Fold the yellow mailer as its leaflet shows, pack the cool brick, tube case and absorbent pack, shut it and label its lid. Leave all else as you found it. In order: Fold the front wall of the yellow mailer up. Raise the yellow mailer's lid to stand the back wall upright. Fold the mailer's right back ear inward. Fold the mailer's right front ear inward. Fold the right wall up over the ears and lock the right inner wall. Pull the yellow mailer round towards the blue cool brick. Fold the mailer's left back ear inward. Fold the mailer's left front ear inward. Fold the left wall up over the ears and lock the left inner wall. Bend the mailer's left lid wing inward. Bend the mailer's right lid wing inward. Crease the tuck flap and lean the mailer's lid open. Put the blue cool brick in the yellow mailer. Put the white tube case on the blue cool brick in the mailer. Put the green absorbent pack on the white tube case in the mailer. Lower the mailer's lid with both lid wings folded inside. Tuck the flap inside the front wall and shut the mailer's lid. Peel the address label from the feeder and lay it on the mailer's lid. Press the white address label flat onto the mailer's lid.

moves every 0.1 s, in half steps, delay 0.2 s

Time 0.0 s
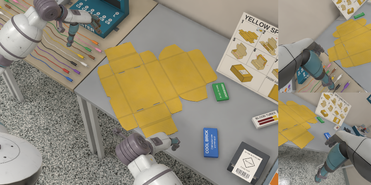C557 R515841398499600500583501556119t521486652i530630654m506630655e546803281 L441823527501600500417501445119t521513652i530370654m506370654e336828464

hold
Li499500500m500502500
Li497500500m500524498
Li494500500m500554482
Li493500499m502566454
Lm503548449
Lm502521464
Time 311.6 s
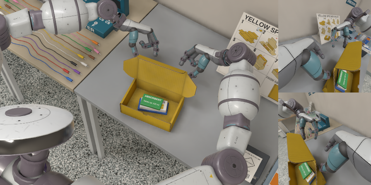C557 R547827487436573477473507596036t521520653i521596654m509554593e567797366 L509826505524572435409494460035t521481653i522404655m509446593e364778493

hold
hold
hold
hold
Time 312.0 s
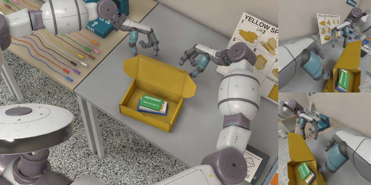C557 R547827487435572476472507596036t521519653i521596654m509554593e567797366 L509826505524572435409494460035t521481653i522404655m509446593e363778493

R513514517502500500500 L502514521502500500500t501499500
R526526528 L501528541
R546538525493500503500 L484538552493500505500
R558536505485500505500 L463534547486500509500
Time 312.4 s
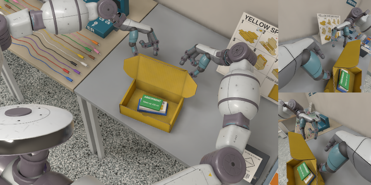C557 R548829489435573477472506596036t522519653i521596654m509554593e566797367 L509827507524573436409494460035t522480653i522404655m509446593e364779493

R561518475e497478516 L437514527490498506500t499500500
R553496448 L426490502500498500500
R537476435505500497500 L431474477505500497500
R518476438 L451474464504502499500e439480490
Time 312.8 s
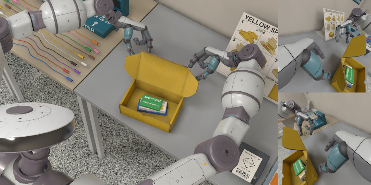C557 R559835488433569472472512595036t522519653i521596654m509554593e562795376 L501833515522569431409488459035t522480653i522404655m509446593e364783492

R506486464 L475486476
R503498488500500500500 L493496494500500500500
R501504504
hold
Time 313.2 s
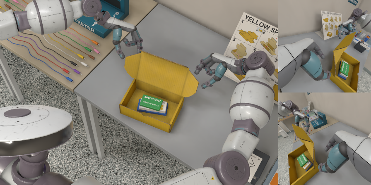C557 R563830478434571474472509596036t522519653i521596654m509554593e568795363 L492828510522571433409490459035t521480653i522404655m509446593e351779490

hold
hold
hold
R500500498 L500498498
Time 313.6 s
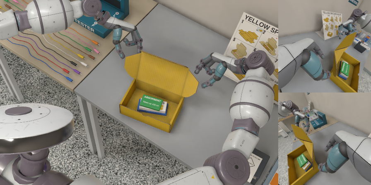C557 R563831478434571474472510596036t522519653i521596654m509554593e568795364 L492829510522571433409490459035t521480653i522404655m509446593e351779490

hold
hold
R500498500
hold
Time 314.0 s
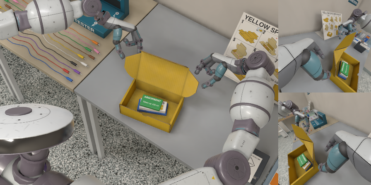C557 R563831478434571474472510596036t522519653i521596654m509554593e568796363 L492828510522571433409490459035t521480653i522404655m509446593e351779490

hold
R490494488509500496500 L497494485509500496500
R482488478518500494500 L498490471516502491500
R479486477515500495500 L501486467514502491500
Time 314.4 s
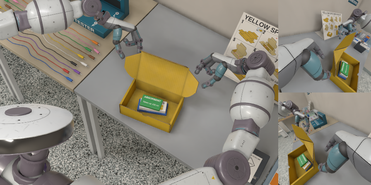C557 R562830478435572475472508596036t522519653i521596654m509554593e569796361 L492828509523572434409492459035t521480653i522404655m509446593e350779490

R476488488 L508490475
R475492494502500498500 L510496482502500498500
R472496490502500498500e511502468 L510500482502500498500
R469492485504500499500t500501500e513502462 L507496477505500497500
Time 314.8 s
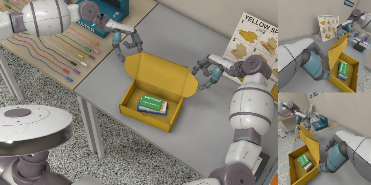C557 R558828475437575480472502596036t522519653i521596654m509554593e572798353 L493826504525575439409498460035t521480653i522404655m509446593e347778489

R465490482506500499500 L506492473505500497500t501500500
R467490493507502497500 L514492474507500497500
R470496504507502497500t500502500 L523498480505500497500e511490505
R470500514506500499500 L528502486505500497500
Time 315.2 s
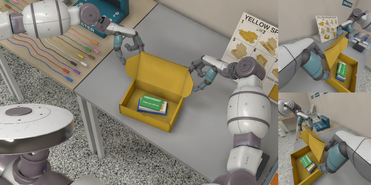C557 R552826472438577483473499596037t521519653i521597654m509554593e574799347 L495825499527577442408501460036t521481653i522404655m509446593e346777489

R472502514506500499500 L527502488505500497500
R471500510t501502500 L526500485505500497500
R474500506504500499500 L524500483t502498500
R475500509 L522500484502498498500t502497500
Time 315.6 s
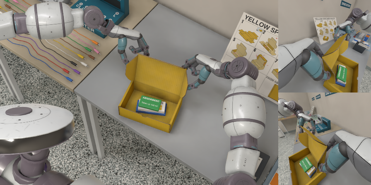C557 R546826475439578486473496596036t521519653i521597654m509554593e574801347 L500825497528578444408504460037t521482653i522404655m509446593e349776490

R477502509 L523502487
R486502509
Lt502496500
Rt501503500 Lt501496500
